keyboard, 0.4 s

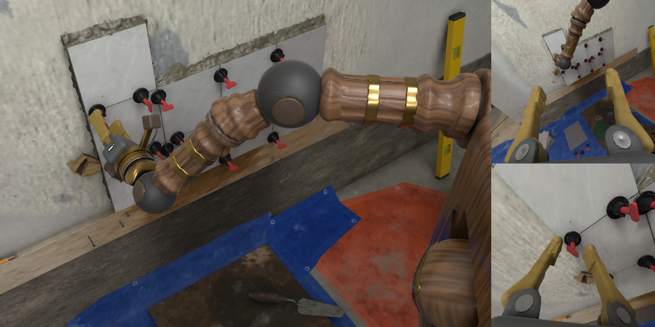R -269 649 741, -55 1 84, 51 80 33, 36. L -24 579 255, -20 7 98, 98 7 19, 100. Camera 1373, 0 72 70, 100 0 0

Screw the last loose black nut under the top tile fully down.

R> d34 s52 z44
